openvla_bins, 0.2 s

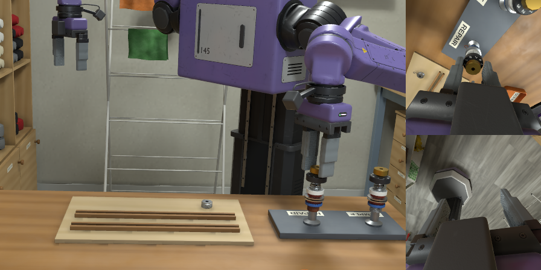R -359 -194 1488, -5 97 25, -73 -21 65, 94. L 209 58 1004, -4 97 25, 49 24 -84, 36. Base. Camera 420, 5 -97 -25

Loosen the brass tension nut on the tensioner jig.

128 128 128 128 128 128 255 128 128 128 128 128 128 98 128 128 128
